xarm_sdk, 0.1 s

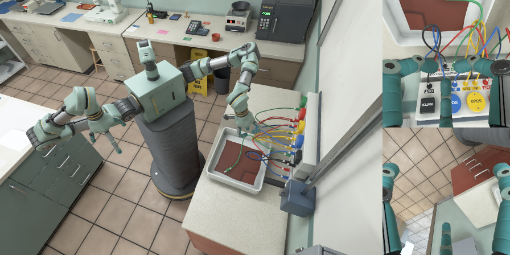R 217 -346 441, 0 0 -100, 57 82 0, 142, tips 0 -82 147, 71 41 147, -71 41 147. L 532 203 288, 26 21 -94, -83 54 -11, 26, tips 0 21 133, 18 -11 132, -18 -11 132. Base. Camera 852 -349 1132, -51 33 -79, 63 77 -8
right.set_servo_cartesian([217.4, -345.9, 441.2, 179.8, 0.0, 145.1])
right.set_gripper_position(850)
right.move_thumb(0.0, -81.8, 146.7)
right.move_index(70.7, 40.8, 146.7)
right.move_middle(-70.7, 40.8, 146.7)
left.set_servo_cartesian([531.6, 202.7, 288.2, -173.3, 18.8, -120.8])
left.set_gripper_position(158)
left.move_thumb(0.0, 21.0, 132.8)
left.move_index(18.3, -10.7, 132.1)
left.move_middle(-18.2, -11.0, 132.1)
base.move(0.0, 0.0, 0.0)

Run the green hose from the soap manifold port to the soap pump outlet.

right.set_servo_cartesian([217.5, -345.8, 441.2, 179.8, 0.0, 145.1])
left.set_servo_cartesian([531.4, 164.0, 267.1, -167.4, 4.6, -96.2])
left.set_gripper_position(157)
left.move_thumb(0.0, 20.7, 132.2)
left.move_index(18.2, -10.7, 132.1)
left.move_middle(-18.7, -11.1, 132.2)
